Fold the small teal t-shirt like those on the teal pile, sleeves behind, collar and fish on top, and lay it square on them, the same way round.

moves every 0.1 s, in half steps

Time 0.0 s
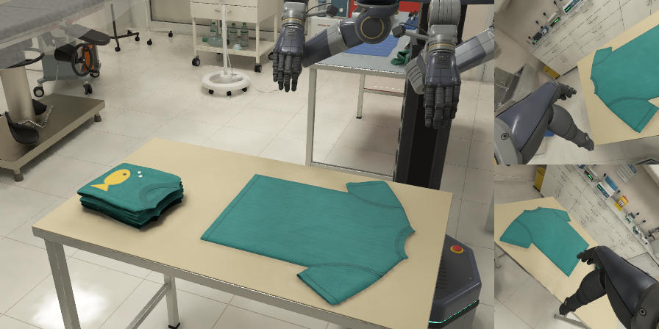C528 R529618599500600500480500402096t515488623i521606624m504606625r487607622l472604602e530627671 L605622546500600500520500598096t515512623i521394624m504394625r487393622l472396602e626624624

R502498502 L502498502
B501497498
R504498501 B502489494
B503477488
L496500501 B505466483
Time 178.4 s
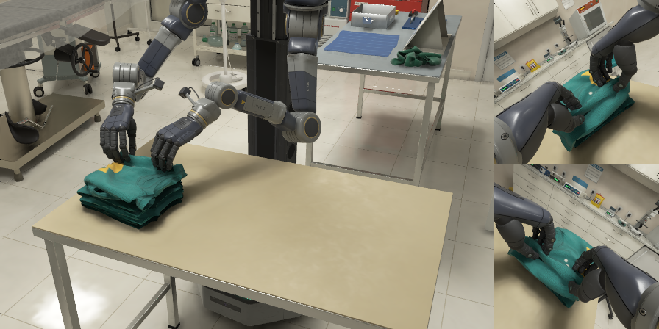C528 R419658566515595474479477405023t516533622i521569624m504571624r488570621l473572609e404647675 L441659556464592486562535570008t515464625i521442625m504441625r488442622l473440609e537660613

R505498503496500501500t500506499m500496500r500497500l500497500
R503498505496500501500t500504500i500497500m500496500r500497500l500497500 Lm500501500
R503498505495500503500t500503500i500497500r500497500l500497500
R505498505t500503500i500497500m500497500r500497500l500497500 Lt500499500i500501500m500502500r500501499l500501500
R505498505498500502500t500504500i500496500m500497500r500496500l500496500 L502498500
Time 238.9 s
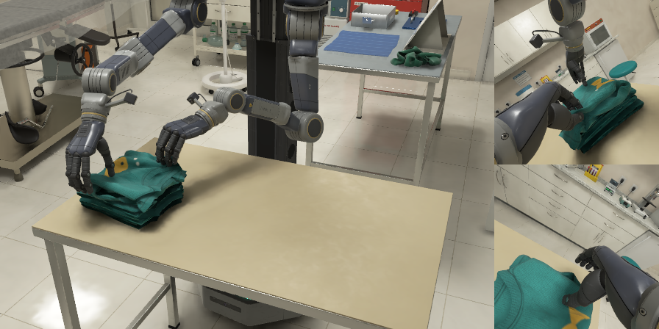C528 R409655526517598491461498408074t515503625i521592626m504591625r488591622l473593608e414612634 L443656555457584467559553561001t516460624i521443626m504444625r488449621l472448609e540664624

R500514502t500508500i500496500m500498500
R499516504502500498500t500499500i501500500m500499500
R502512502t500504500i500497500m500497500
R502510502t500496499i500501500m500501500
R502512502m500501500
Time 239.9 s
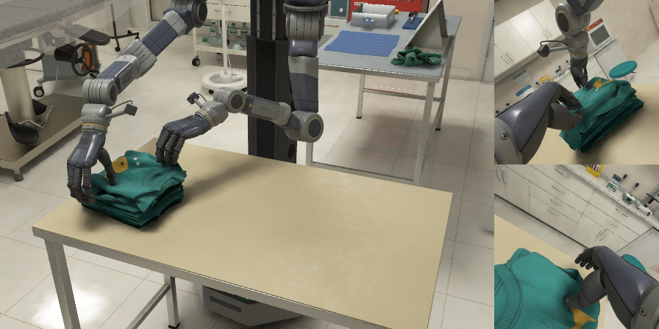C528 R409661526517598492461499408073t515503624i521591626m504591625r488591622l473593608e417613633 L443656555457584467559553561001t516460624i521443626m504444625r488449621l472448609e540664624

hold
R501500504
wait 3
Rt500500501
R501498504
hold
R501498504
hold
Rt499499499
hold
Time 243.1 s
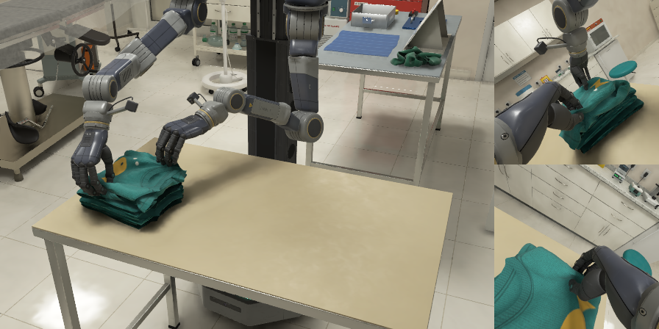C528 R411661530521598499461507408017t516535622i521564624m504569624r487567622l472569609e416612633 L443656555457584467559553561001t516460624i521443626m504444625r488449621l472448609e540664624

Ri500497500m500497500r500497500l500497500
R503498503m500497500r500497500l500497500
Rt500499501r500497500l500497500
Rt499497502i500501501r500497500
Rt499496502m500500501l500498500
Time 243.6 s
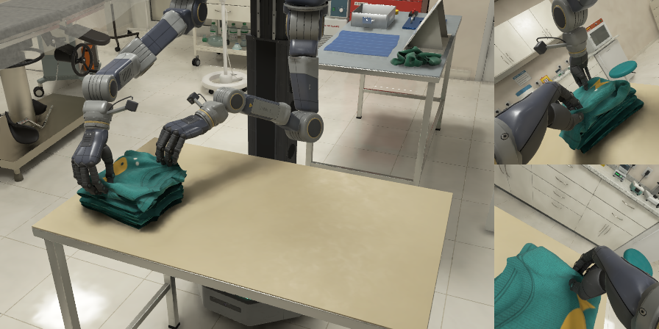C528 R411661530521598500461509408016t515534623i521563625m504566624r487562622l472564609e416612633 L443656555457584467559553561001t516460624i521443626m504444625r488449621l472448609e540664624

Rr500498500l500498500
Rt500498500m500499500r500498500l500498500
Rm500499500r500498500l500498500
Rt500498500
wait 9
R500498502t500499500i500501500
Rt500497501i500502500m500501500r500503500l500503500
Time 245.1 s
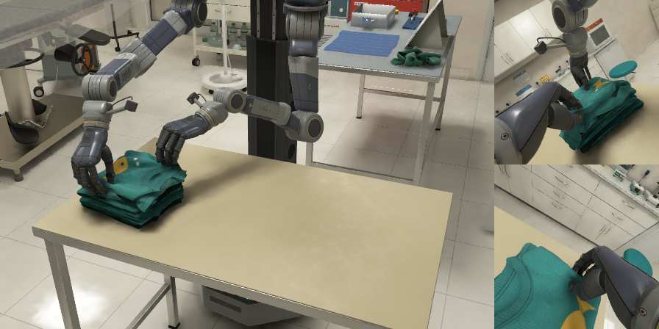C528 R411661530521598500461509408019t515531623i521563625m504565625r487560622l472562609e416612633 L443656555457584467559553561001t516460624i521443626m504444625r488449621l472448609e540664624

R500498500t500494501i500505500m500503500r500507500l500508500
R500498498500500502500t500494501i500506501m500504501r500509500l500510500
R500498498498500502500t500494500i500506500m500505500r500509500l500509500
R498498498t500496500i500504500
R497498497t500496500i500503500m500503500r500504500l500504500
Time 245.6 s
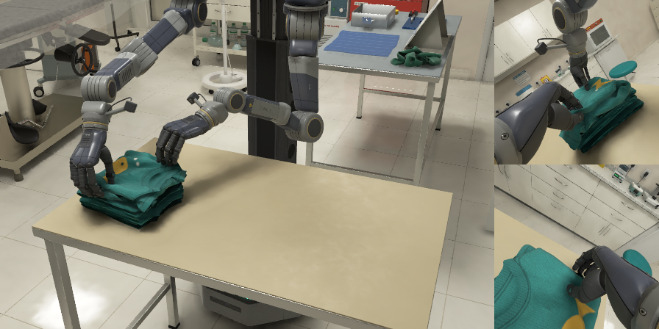C528 R411661529521598499461508408033t515523624i521571625m504571625r487571622l472573609e418611632 L443656555457584467559553561001t516460624i521443626m504444625r488449621l472448609e540664624

R499496496498500502500t500496500i500503500m500503500r500503500l500503500
R495494493t500496500i500503500m500503500r500503500l500503500
R494494490498500502500t500496500i500504500m500504500r500503500l500503500
R496492489496500501500t500497500i500504500m500504500r500503500l500504500
R496490491495500503500t500497500i500504500m500504500r500504500l500504500
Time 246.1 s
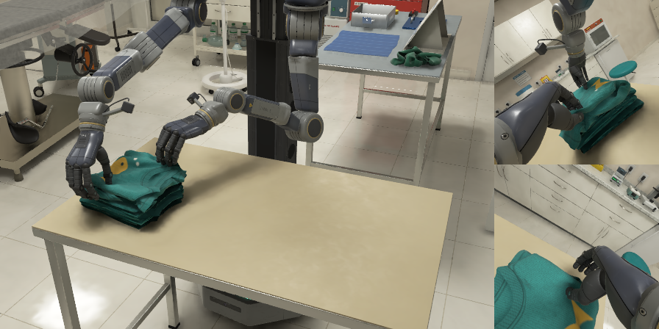C528 R409660525520598497461505408044t515518624i521576625m504576625r487576622l472578609e422606629 L444656555457584467559553561001t516460624i521443626m504444625r488449621l472448609e540664624

R497486497495500503500
R497482503493500503500t500498500i500502500m500502500r500503500l500502500
R498476508491500504500t500498500
R500468508491500504500t500498500i500502500m500502500r500502500l500502500e462514522
R500466508491500502500e469506518
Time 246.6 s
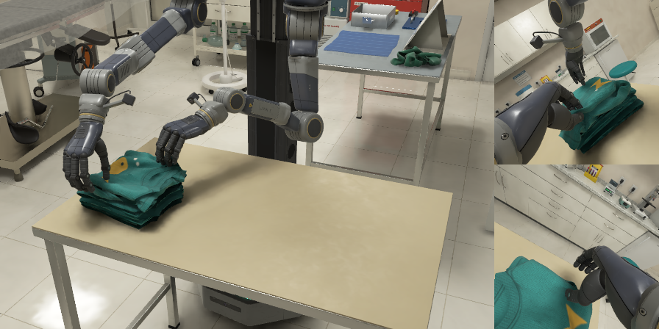C528 R408653525516598490461497408050t515515624i521579625m504579625r487580622l472581609e416609632 L443656555457584467559553561001t516460624i521443626m504444625r488449621l472448609e540664624

R500468510493500503500t500498500i500502500m500502500r500502500l500502500
R501470513493500503500
R502470517495500503500t500498500i500502500m500502500r500502500l501502500
R504472526496500501500t500498500
R506474530496500501500t500498500i500502500m500502500r500502500l500502500
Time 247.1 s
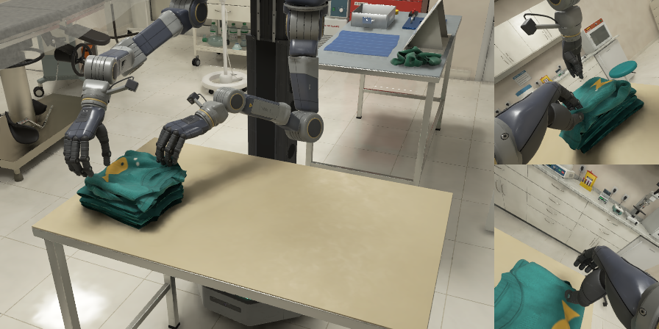C528 R409646529514598485461491408055t515512624i521581625m504582625r487582622l473584609e408612638 L443656555457584467559553561001t516460624i521443626m504444625r488449621l472448609e540664624

R507476532496500501500l500501500
R509476535t500498500i500502500m500502500r500502500l500502500
R509478535498500502500m500501500l500501500
R509480535498500502500m500501500l500501500
R509482535498500502500
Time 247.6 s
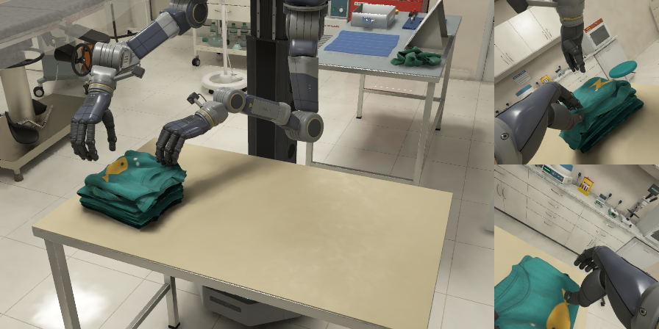C528 R410640538512597481461487409058t515510624i521583625m504583625r487584622l472586609e401617645 L443656555457584467559553561001t516460624i521443626m504444625r488449621l472448609e540664624

R507482530t500499500i500501500m500501500r500501500l500501500e484504517
R508486527498500500500e484500515
R507490522e489504514
R505494513
hold
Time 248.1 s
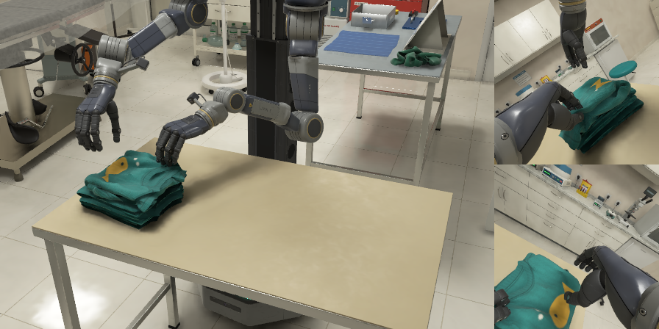C528 R412637543512597480461486409060t515510624i521584625m504584625r487585622l472587609e398618649 L443656555457584467559553561001t516460624i521443626m504444625r488449621l472448609e540664624

R502498502
hold
Lt501487495
L500496502t500491497i499507498m500503499r500499500l500499500
L499496504500498498500t500499499i500501499m500499500r500494500l500494500
L499496504t499505500i500498499m500497500r500492500l500493500
L500496502498498498500t500506500m500496500r500493500l500493500
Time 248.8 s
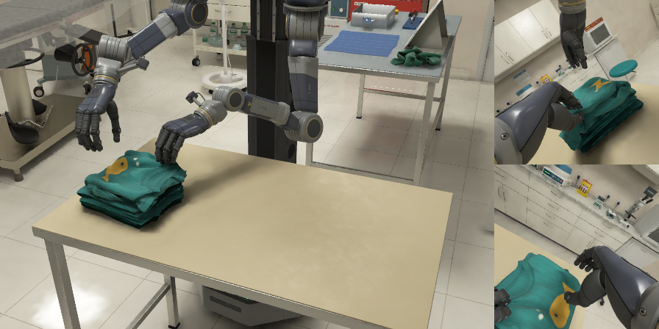C528 R412637543512597480461486409060t515510624i521584625m504584625r487585622l472587609e398618650 L443656556458585467559553561003t515461624i521443625m504443625r488444621l472443609e539664623

L500496502t500508500i500495500m500495500r500494500l500493500
L501496504500500498500r500495500l500494500
L501498504t500505500i500495500m500496500r500495500l500495500
L501498504502500498500t500504500i500496500m500496500r500495500l500495500
L503498507505500497500i500496500m500496500r500496500
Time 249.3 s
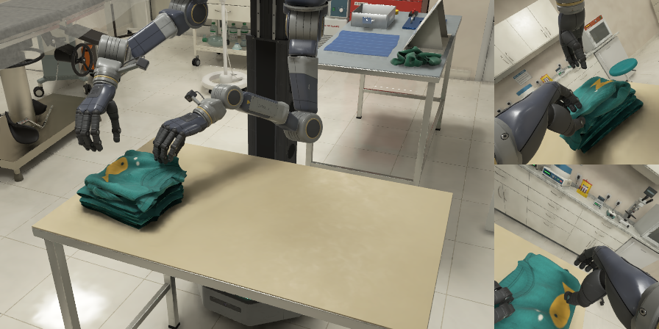C528 R412637543512597480461486409060t515510624i521584625m504584625r487585622l472587609e398618650 L443655556460586468559551562018t515470624i521437625m504437625r488436621l472434609e539664622

L503498507505500497500t500504500i500496500m500496500r500496500l500495500
L502500509504500499500i500497500m500497500r500497500
L504498509504500499500t500505500i500496500m500496500r500496500l500496500
L504498509504500499500l500497500
L505500507505500497500t500504500i500496500m500496500r500497500l500497500
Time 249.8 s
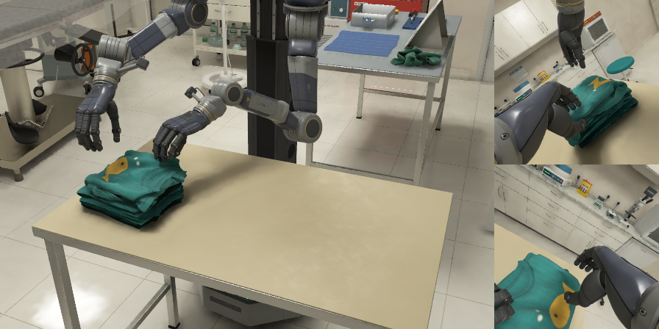C528 R412637543512597480461486409060t515510624i521584625m504584625r487585622l472587609e398618650 L444655558461588471560547564030t515475624i521431625m504431625r488430621l472428609e539664621

L505500507505500497500i500498500r500498500
L505500507507500495500t500502500i500498500r500497500l501498500
L506502508509500496500m500499500r500498500
L507506506509500496500t500502500i500498500m500498500r500498500l500498500
L509508506509500496500
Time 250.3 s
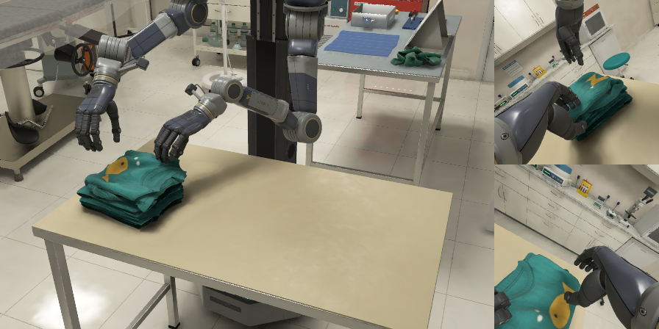C528 R412637543512597480461486409060t515510624i521584625m504584625r487585622l472587609e398618650 L445656560465591478562540567035t515478624i521428625m504428625r487427621l473426609e538663619

L509508506509500496500t500503500i500498500m500498500r500498500l500498500
L511508505509500496500l500498500
L509508504509500496500i500498500m500499500
L505500503507500497500i500499500
L503492505i500499500m500499500r500499500l500499500
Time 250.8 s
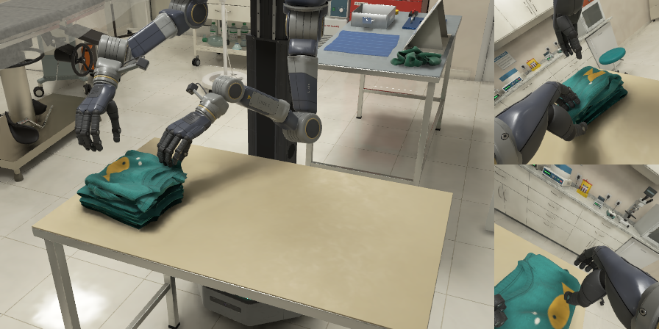C528 R412637543512597480461486409060t515510624i521584625m504584625r487585622l472587609e398618650 L447659561468594485563532570040t515481624i521425625m504426625r487425622l472423609e538662618

L501486504502500498500
L502484502t500502500i500499500m500499500r500499500l500498500
L502480502502500498500i500499500m500499500r500499500l500499500
L502476502i500498500m500498500r500498500l500498500
L502474500504500499500t500501501m500499500l500499500
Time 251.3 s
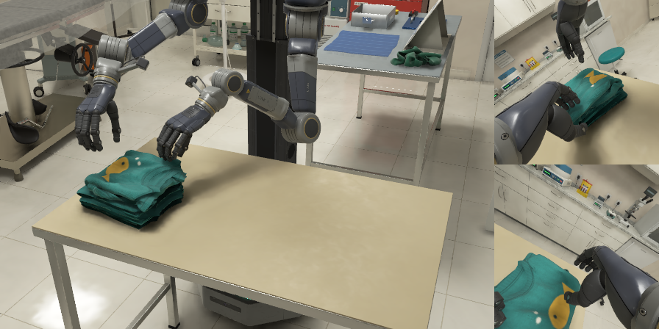C528 R412637543512597480461486409060t515510624i521584625m504584625r487585622l472587609e398618650 L448654562469594487563530571043t515482624i521424625m504424625r487424622l472421609e536661614

L502472498504500499500t500501501m500499500l500499500e495482466
L505470497505500497500i500499500l500499500
L507468495505500497500t500501500i500499500m500499500r500499500
L508466494507500497500m500499500
L508466492t500501500i500499500m500498500r500499500l500499500
